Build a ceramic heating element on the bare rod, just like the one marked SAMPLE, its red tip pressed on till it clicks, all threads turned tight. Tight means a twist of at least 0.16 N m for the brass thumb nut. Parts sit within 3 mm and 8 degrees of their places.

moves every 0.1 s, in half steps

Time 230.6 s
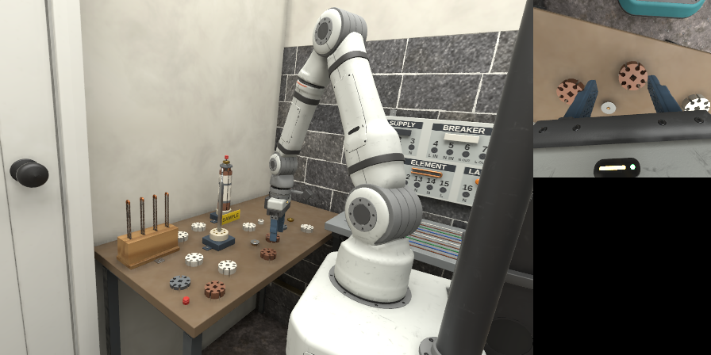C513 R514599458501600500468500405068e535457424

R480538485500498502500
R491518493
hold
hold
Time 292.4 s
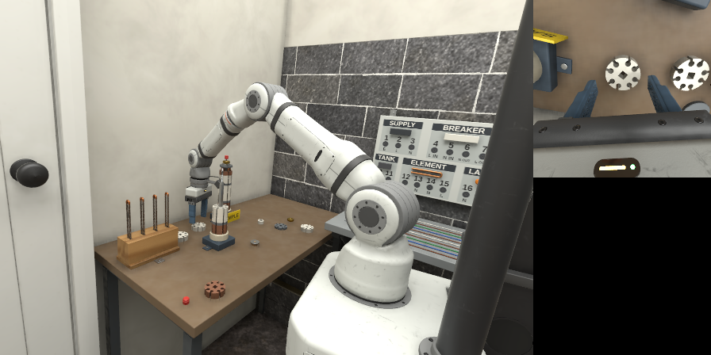C513 R444605499500600500468500405068e499495444

hold
R500498500500500500500
hold
R500500500
R502502500
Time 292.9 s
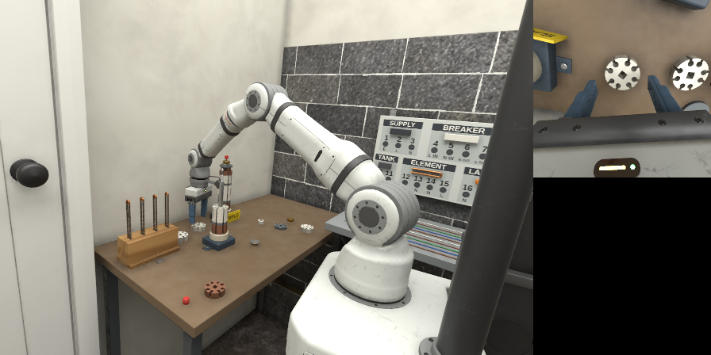C513 R444605499500600500468500405068e499495444

R502512500
R502522498
R500528498
R500526498502500500500
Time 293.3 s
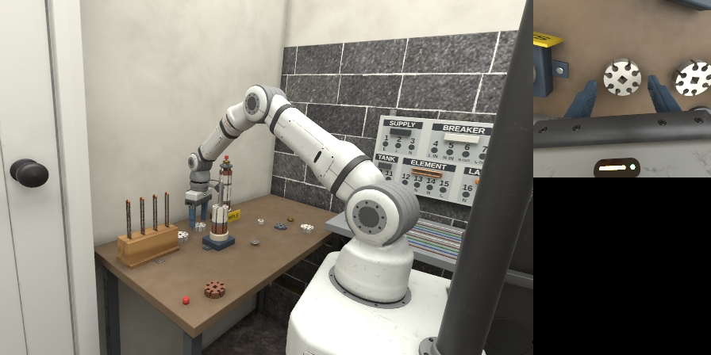C513 R444609498500600500468499405068e498497445

R500522500
R500514500
hold
R500500500
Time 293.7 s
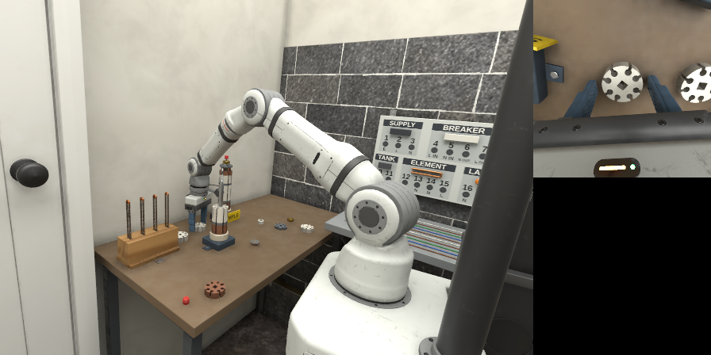C513 R444613498500600500468500405068e497499445

hold
hold
R502500500500500500475
hold
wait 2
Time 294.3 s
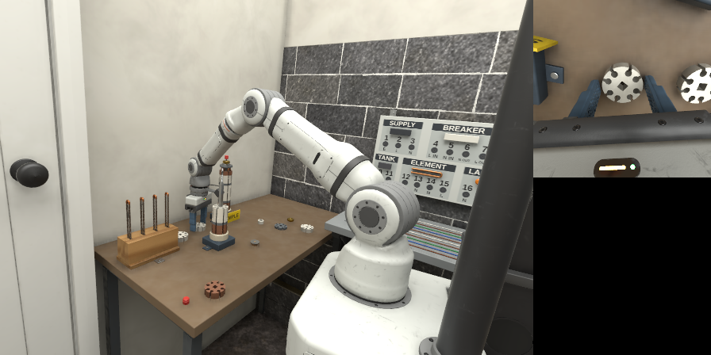C513 R444613498500600500468500405055e497499445

hold
hold
hold
hold
R500482500500500500490
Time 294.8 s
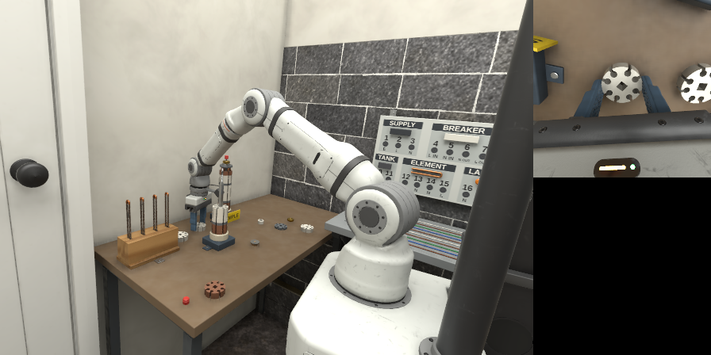C513 R444613498500600500468500405051e497499445

R500462500
R501432496500494500500
R503410493500490500500
R507398491500486500500
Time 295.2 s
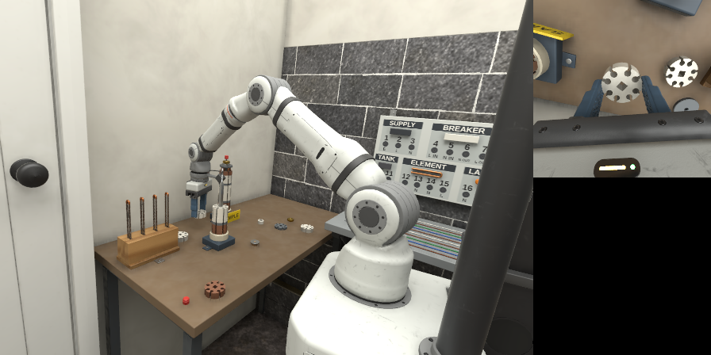C513 R444597498500600501473501404051e500491442

R510396488498484500500
R514398484498484500500
R517398481500484498500
R521400477500484498500
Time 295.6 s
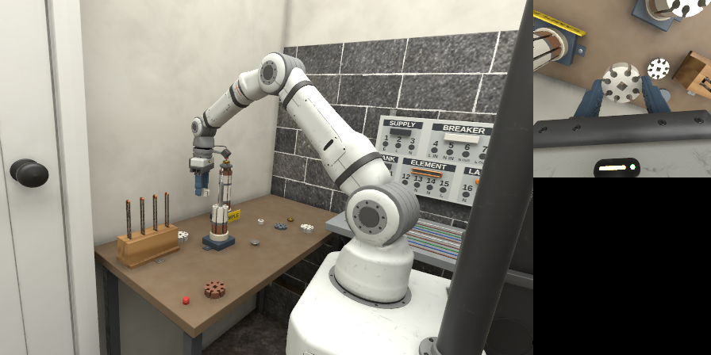C513 R448575494500600500485500401051e507478435

R524402472500482500500
R528404468500482500500
R533408461500484500500
R538414456498484500500
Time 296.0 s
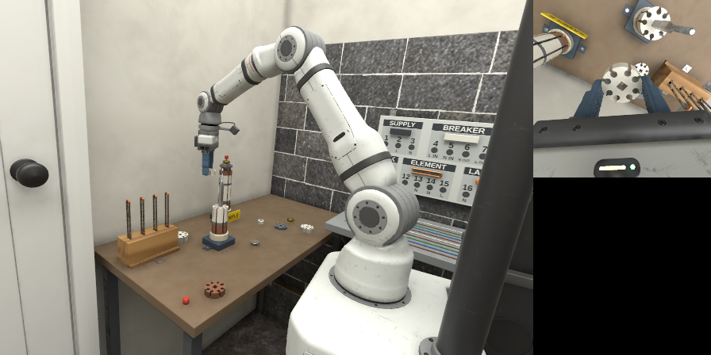C513 R454554486499600501498501400051e516466426

R543420451498484500500
R551432444500482498500
R552450440500482498500
R543476449500486498500
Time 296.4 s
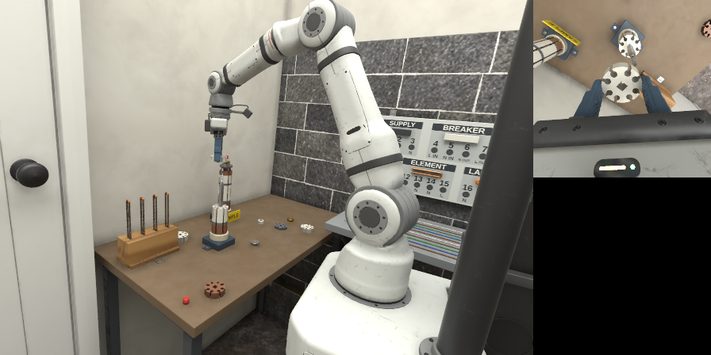C513 R464541474500600501511501401051e527455414

R530496467500490500500
R514504484
hold
hold
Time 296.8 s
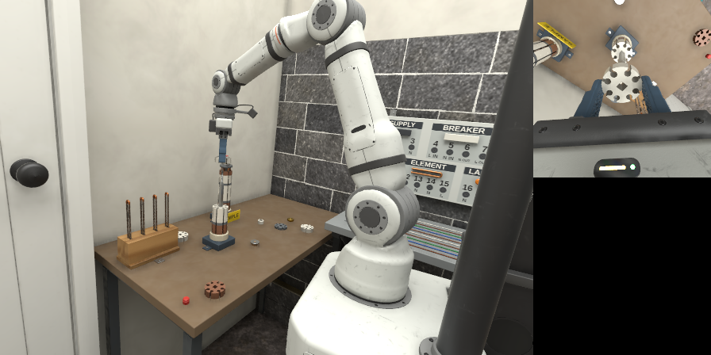C513 R467542471500600500514501401051e531453410

hold
R500512500498500500507
R500522500
R500530502
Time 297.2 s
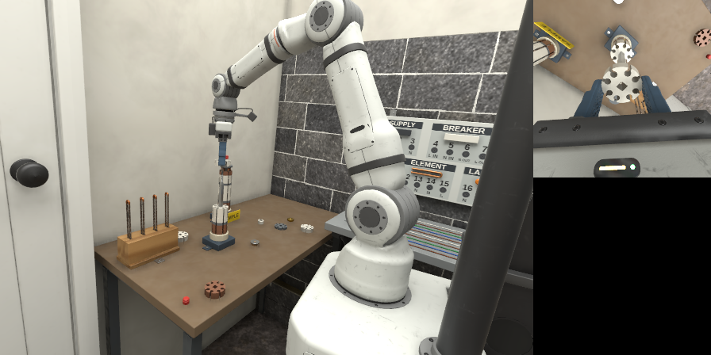C513 R467545471500600499514500401051e530453411

R500534502
R502546500
R500556500
R500552500
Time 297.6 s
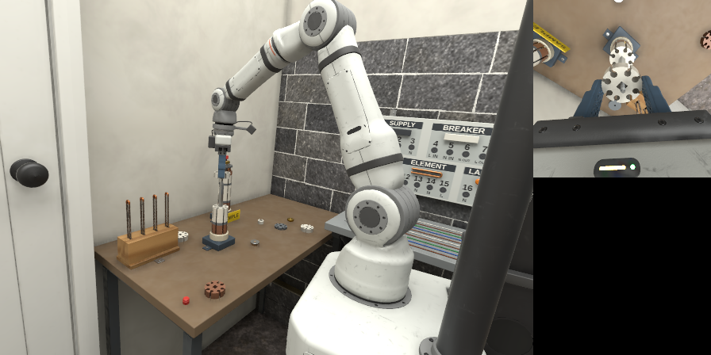C513 R467556471500600499514499401051e528455413

R500544500
R502542498500500502500
R500542498499500508500
R498532500497500521500
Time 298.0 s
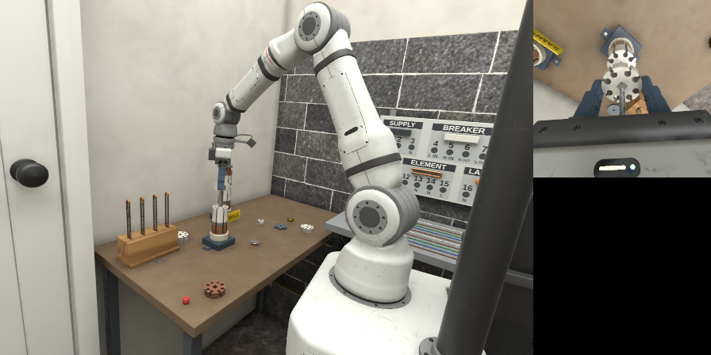C513 R467565471495600499514499401051e526457416

R498518500494500531500
R498512500495500535500
R498514498495500535505
R496516499495500535500
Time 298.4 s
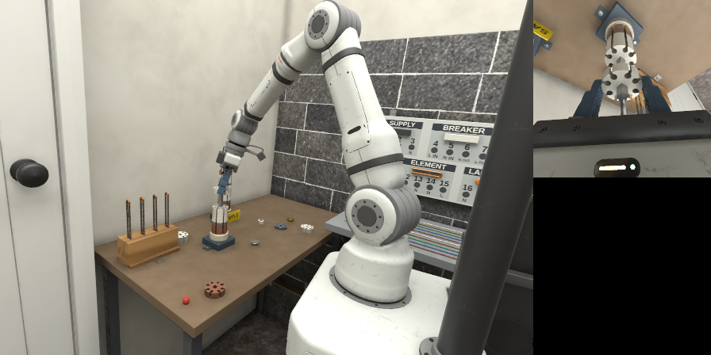C513 R467568471469595495514499401051e531455417

R496514499495500535500
R496514499495500535500
R496520499493500535500
R498528498495500533500
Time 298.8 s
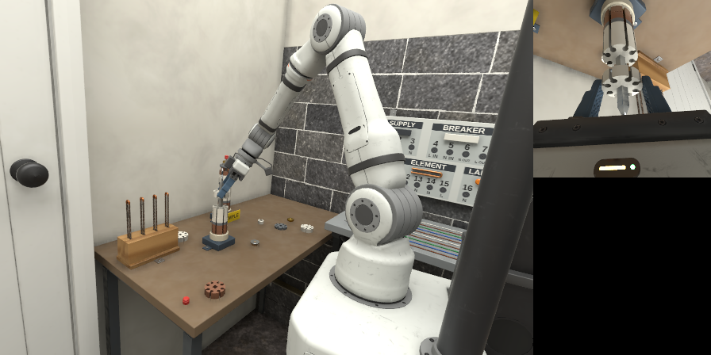C513 R467571471445583492514499401051e534455420

R498536500496500529500
R498538500497500519500
R498530500
R498520500
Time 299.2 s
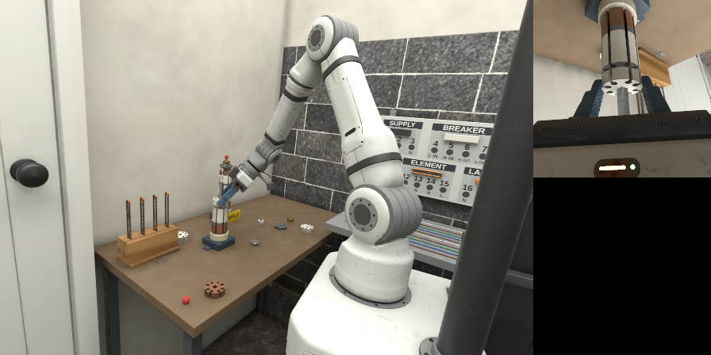C513 R467577471437577491514500401051e533459427

R498512500
R498508500
hold
hold
R500504500500500500517
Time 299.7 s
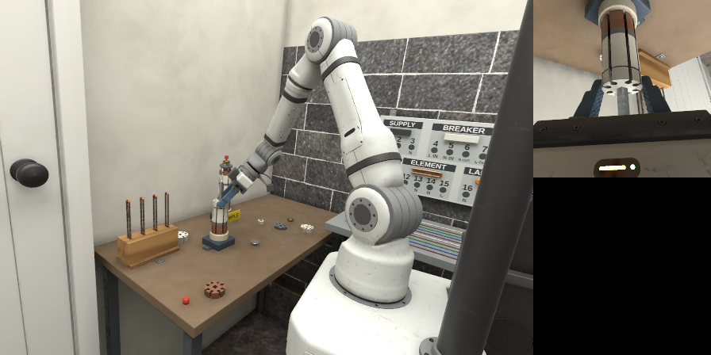C513 R467578471437577491514500401051e533459427

R500502500
hold
R502498502
R514490502
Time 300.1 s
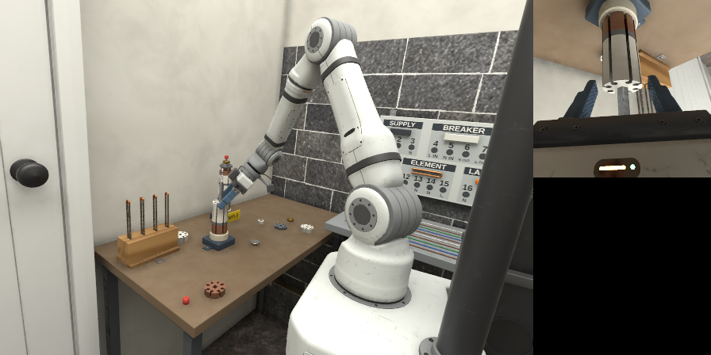C513 R467578471437577491514500401068e533459428

R529484506
R553488521501502494500
R576500537500506486500
R581522555501512478500
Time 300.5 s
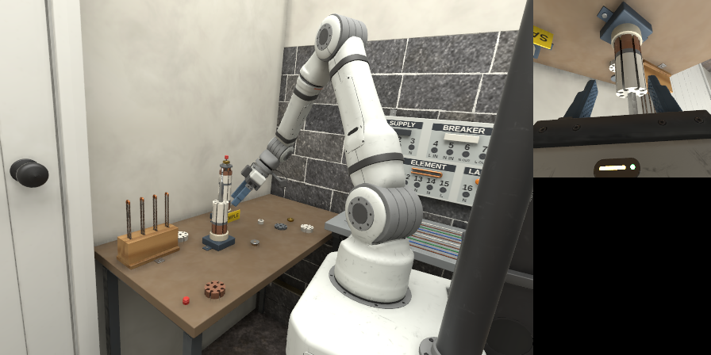C513 R480577477442581493510499401068e539457427

R574542566502514469500
R569552571501514467500
R571554573501516467500
R573554570501516467500
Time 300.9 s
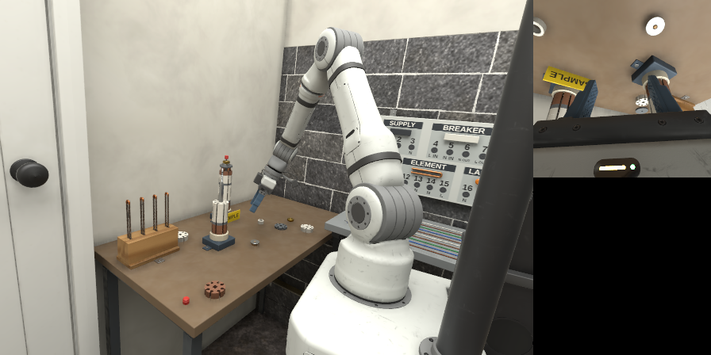C513 R496588492461592499499499400068e540462435

R573554570501514465500
R573554570499516466500
R573552570497516466500
R571550569497516468500
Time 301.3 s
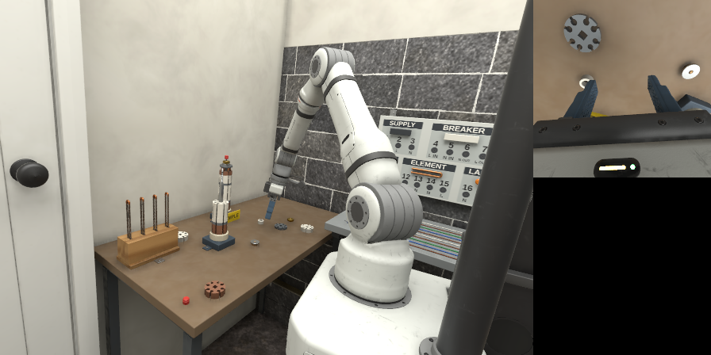C513 R512599507485599501488499401068e539470446

R566548563498514470500
R552536549499510476500
R535524533497508482500
R516512516
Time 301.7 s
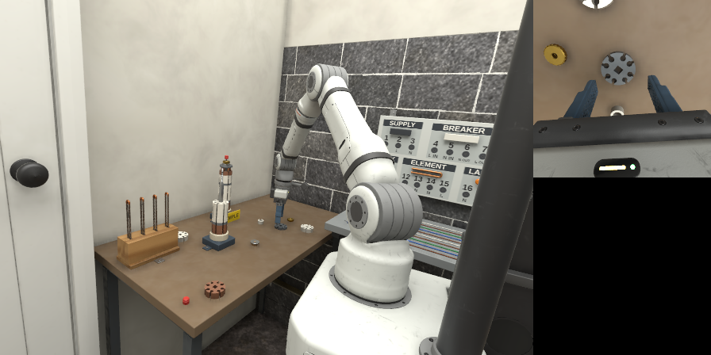C513 R522606516500600499480499402068e539479455

hold
R500500500
hold
R500502500
R502510502502500500500
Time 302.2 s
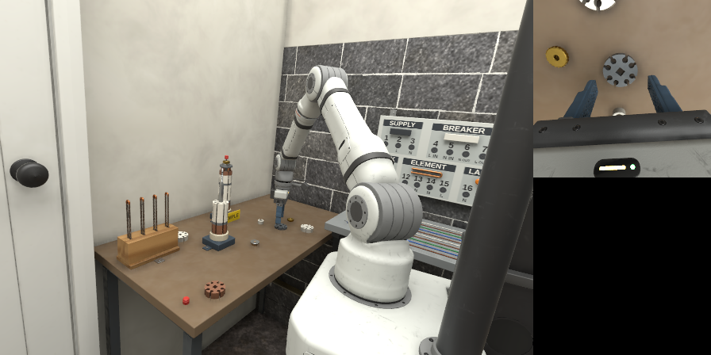C513 R522606516500600499480499402068e539479456

R504522501
R504528501
R502526502
R502520500
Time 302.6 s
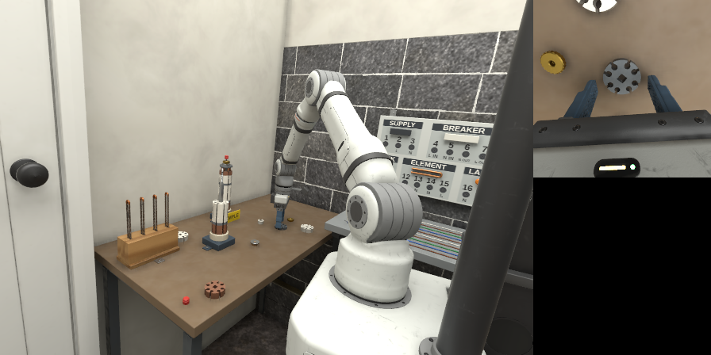C513 R522611517500600500480500402068e539482458

R500514500
R500506500
hold
hold
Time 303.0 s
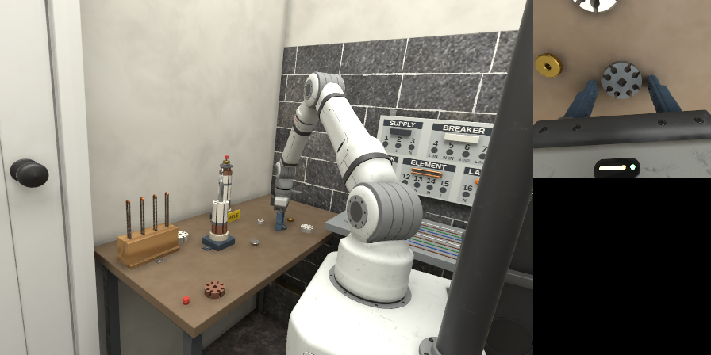C513 R522613517500600500480500402068e539483459

R500500500502500500475
hold
hold
hold
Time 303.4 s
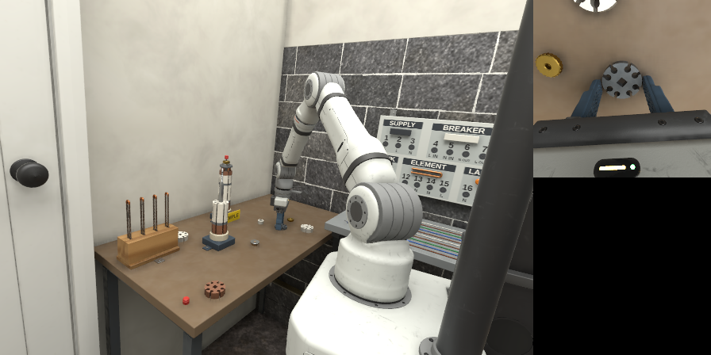C513 R522613517500600501480501402052e539483459

hold
hold
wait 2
R500482500500498500490
R500460498
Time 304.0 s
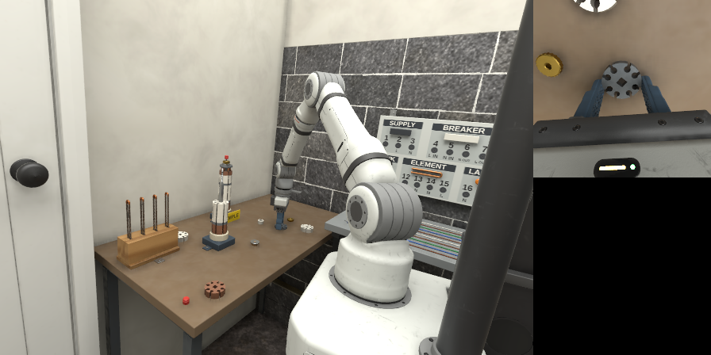C513 R522612517500600501481501402050e539482458

R495430495500496500500
R490408489498494500500
R484398486498492500500
R477398481500492500500
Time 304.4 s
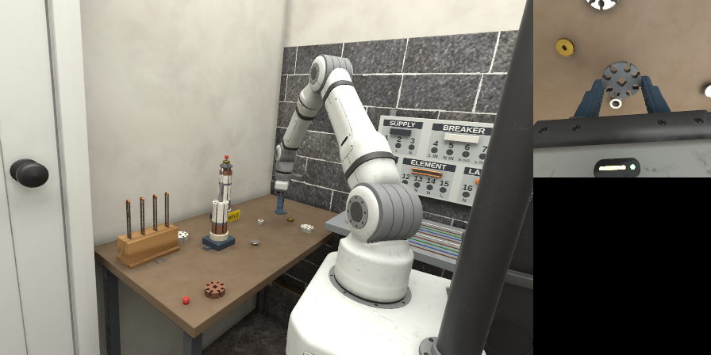C513 R520594515500600500485500401050e540472449

R470400476500490500500
R465402471500490500500
R459408466498490500500
R452414460498490500500
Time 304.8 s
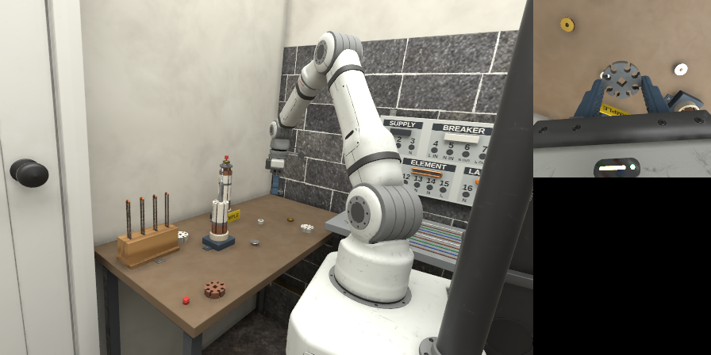C513 R513573509500600501492501400050e540462436

R445418455500490500500
R440424450500490500500
R438430446498492500500
R434436447498492500500
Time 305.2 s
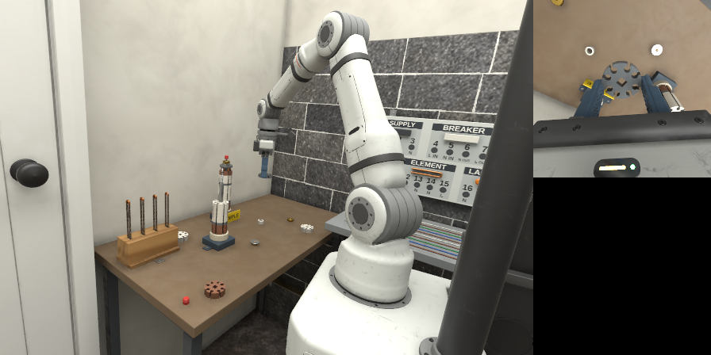C513 R500556498500600501499501400050e539456424

R431440443500490500500
R429446442500490500500
R426454438498490500500
R424464436498490500500
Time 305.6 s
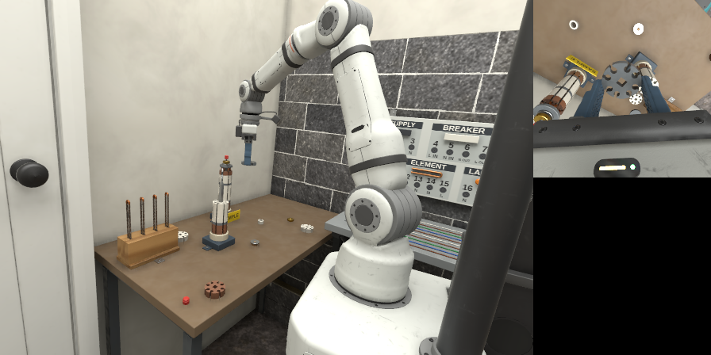C513 R485544485501600501506501400050e536453415

R422480435498490500500
R424492438500490502500
R441502452500492502500
R461506467
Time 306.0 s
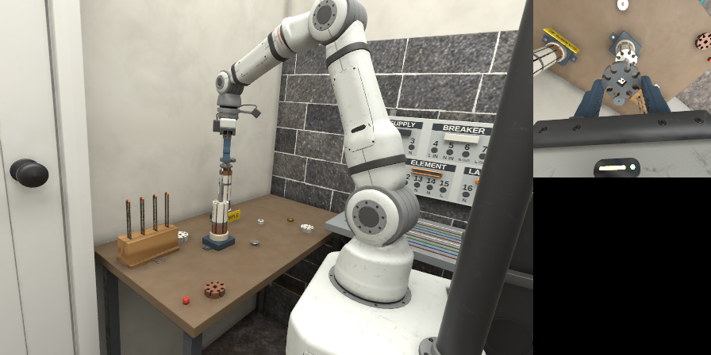C513 R469542473500600501513501401050e532452410

R482504486
hold
R500500500
hold
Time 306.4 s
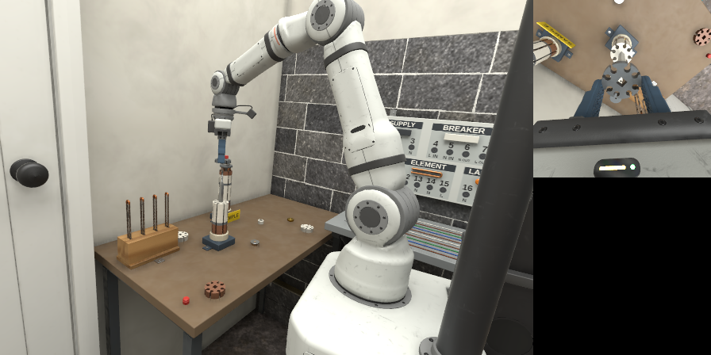C513 R467542471500600501514501401050e531453410

R500502500500500500507
R500512500
R500522500498498500500
R500530502
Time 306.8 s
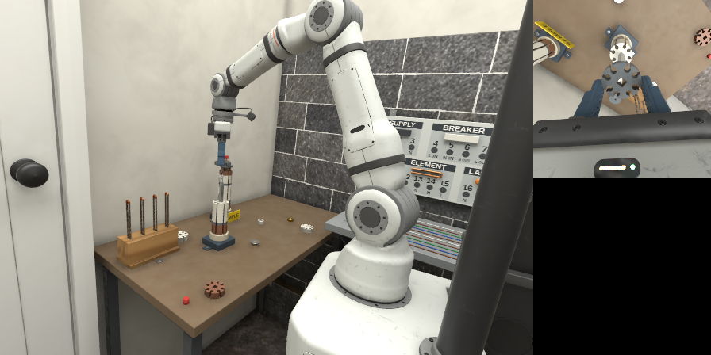C513 R466545471500600500514500401051e530453411

R500538502
R502550500
R500560500
R500556500
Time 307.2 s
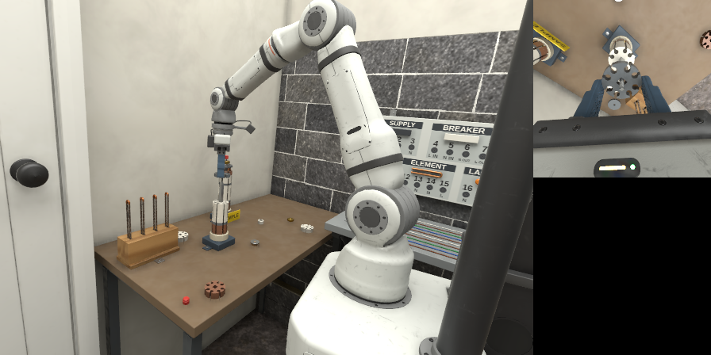C513 R467556471500600499514499401051e527455414

R500544500
R502536498499500510500
R500530500497500521500
R500520498494502531500
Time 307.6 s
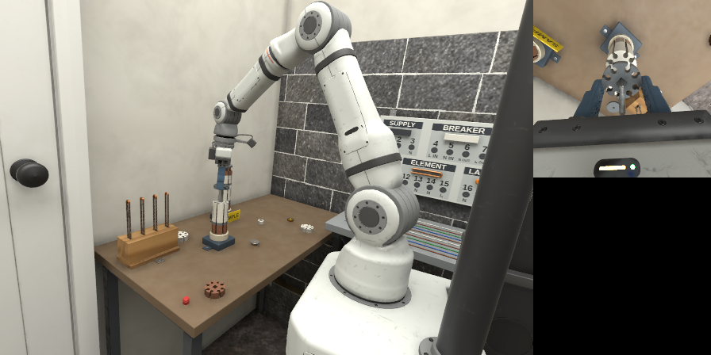C513 R467564471493600498515500401051e527456416

R498514498495502535500
R498512498495500537500
R498512498495500537500
R498512498493500537500
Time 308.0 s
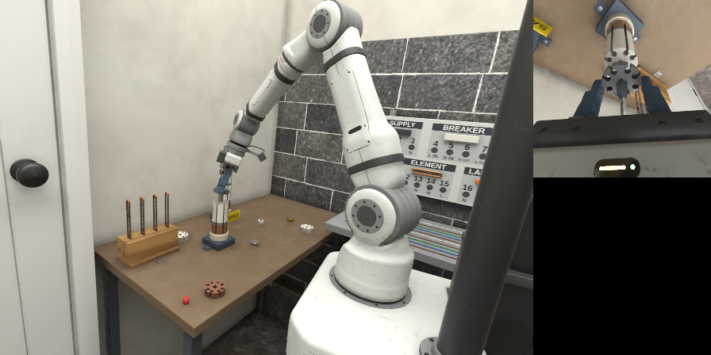C513 R466567471466594495514500401051e532454417

R498514498493500537500
R498520498493500535500
R498522498495500533500
R498522498498500525500
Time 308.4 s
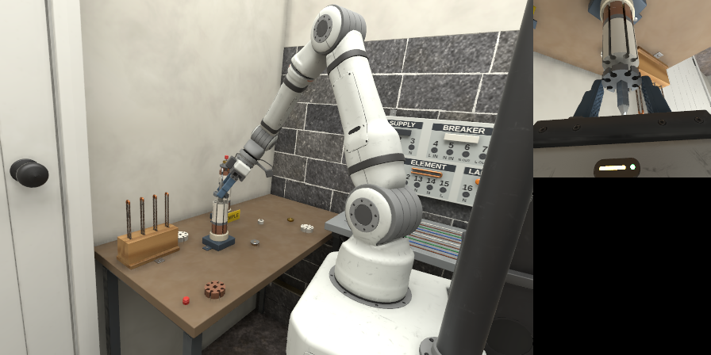C513 R466570471442581491514500401051e535456421

R498520498498500514500
R498516498
R498512498
R498508498
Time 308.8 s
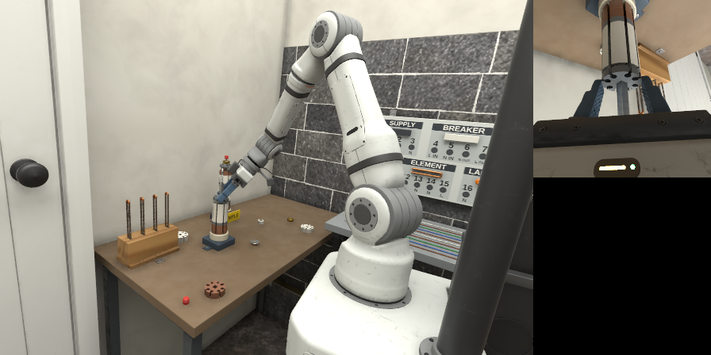C513 R466573471437577491514500401051e535457424

hold
hold
hold
R500502498498500502517
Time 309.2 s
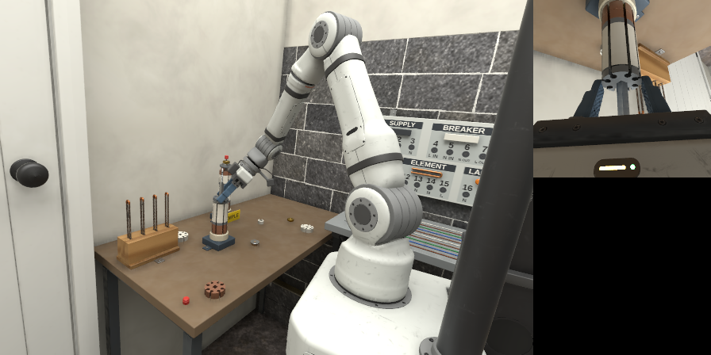C513 R466574471437577491514500401051e535457424

hold
R500500500500498500500
R502496502
R512492502
